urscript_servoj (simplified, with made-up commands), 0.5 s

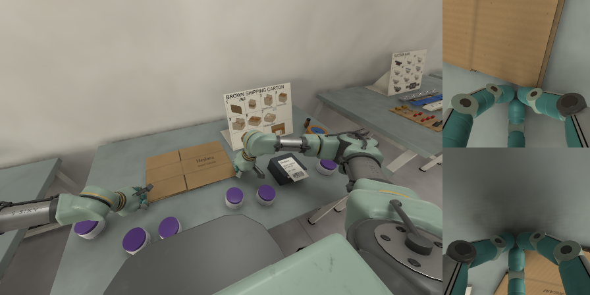R joints 63 56 -80 117 86 -89 9, 471 -257 18, 25 8 -97, 17 98 12, 6, tips 0 -11 147, 9 4 146, -9 6 147. L joints 86 46 -118 124 57 -67 155, 478 177 18, 44 -17 -88, -72 -65 -24, 6, tips 0 10 146, 9 -6 147, -10 -5 147. Torso joints 315. Base. Head -20 44. Camera 102 -29 593, 67 -25 -70, -35 -94 0
right: servoj([1.1055, 0.9713, -1.4049, 2.0371, 1.5060, -1.5469, 0.1629])
right: rq_move(245)
right: set_thumb([0.000, -0.011, 0.147])
right: set_index([0.009, 0.004, 0.146])
right: set_middle([-0.009, 0.006, 0.147])
left: servoj([1.4991, 0.8085, -2.0525, 2.1668, 0.9962, -1.1617, 2.7021])
left: rq_move(245)
left: set_thumb([0.000, 0.010, 0.146])
left: set_index([0.009, -0.006, 0.147])
left: set_middle([-0.010, -0.005, 0.147])
set_torso([0.315])
set_base([0.000, 0.000, 0.0000])
set_head([-0.3550, 0.7730])

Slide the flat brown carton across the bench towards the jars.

right: servoj([1.0794, 1.0287, -1.4113, 2.1390, 1.4782, -1.5390, 0.1949])
right: rq_move(232)
right: set_thumb([0.000, -0.012, 0.147])
right: set_index([0.014, 0.014, 0.150])
right: set_middle([-0.010, 0.006, 0.147])
left: servoj([1.4314, 0.8512, -2.0045, 2.2819, 0.9715, -1.2907, 2.7929])
left: rq_move(237)
left: set_thumb([0.000, 0.017, 0.149])
left: set_index([0.010, -0.005, 0.147])
left: set_middle([-0.009, -0.005, 0.147])
set_base([0.000, 0.000, 0.0002])
